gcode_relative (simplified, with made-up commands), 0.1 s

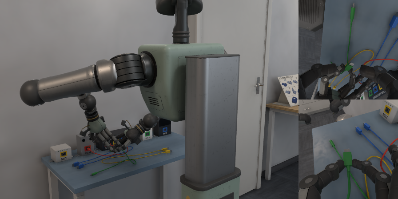R 471 65 869, 21 80 -56, 96 -27 -3, 9, tips 0 -15 143, 23 78 145, 0 13 145, -23 89 140. L 455 148 918, 5 -30 -95, 97 23 -2, 36, tips 0 28 129, 23 -100 131, 0 -26 130, -23 -103 129. Base. Camera -818 795 1423, 79 -58 -20, -59 -80 -1

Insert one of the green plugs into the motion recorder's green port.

T1 G91 G1 X10.2 Y-16.2 Z-2.6 A0.0 B0.0 C-5.0 S0.0
T2 G91 G1 X3.0 Y5.3 Z1.1 A-1.7 B1.0 C10.0 S36.7
